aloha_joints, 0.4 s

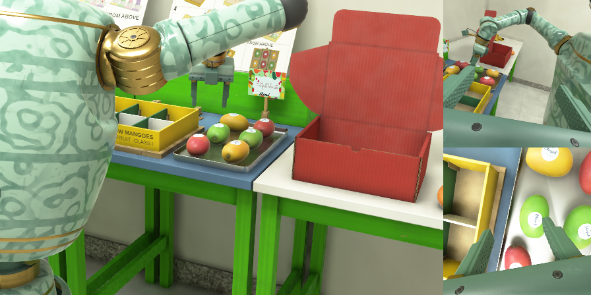R joints 133 50 -126 110 -106 66 21, 556 -241 901, 29 12 -95, 31 -95 -2, 67. L joints 31 42 22 134 -76 93 -54, 346 195 1117, 2 -100 -7, -100 -2 0, 110. Torso joints 216. Base. Camera -939 -695 1334, 91 25 -34, 28 -96 4
[0.546, 0.729, 0.388, 2.338, -1.330, 1.631, -0.935, 1.00, 2.315, 0.874, -2.204, 1.926, -1.845, 1.154, 0.367, 0.61, 0.216, 0.000, 0.000, 0.000]

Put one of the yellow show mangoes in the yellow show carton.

[0.546, 0.729, 0.387, 2.338, -1.330, 1.630, -0.935, 1.00, 2.222, 0.873, -2.147, 1.706, -1.644, 1.095, -0.184, 0.64, 0.216, 0.000, 0.000, 0.000]
